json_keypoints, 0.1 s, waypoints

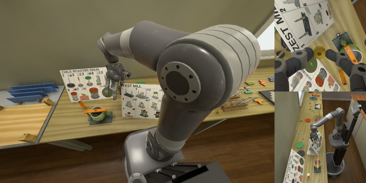R 455 136 350, 0 -1 -100, -70 71 -1, 22, tips 0 -26 175, 30 94 176, 0 20 177, -30 94 176. Base. Head -16 52. Camera 12 136 825, 60 -17 -78, -28 -96 0
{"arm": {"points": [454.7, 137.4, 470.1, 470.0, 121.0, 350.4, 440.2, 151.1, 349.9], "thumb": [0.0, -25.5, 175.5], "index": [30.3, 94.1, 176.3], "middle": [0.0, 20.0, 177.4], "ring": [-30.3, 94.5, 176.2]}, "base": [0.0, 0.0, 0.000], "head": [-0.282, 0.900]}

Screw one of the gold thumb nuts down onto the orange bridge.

{"arm": {"points": [450.1, 162.0, 458.8, 460.5, 152.8, 338.8, 439.3, 170.9, 338.9], "thumb": [0.0, -16.2, 172.7], "middle": [0.0, 7.5, 173.0], "ring": [-30.3, 95.2, 176.1]}, "base": [0.2, 0.0, 0.000], "head": [-0.280, 0.899]}
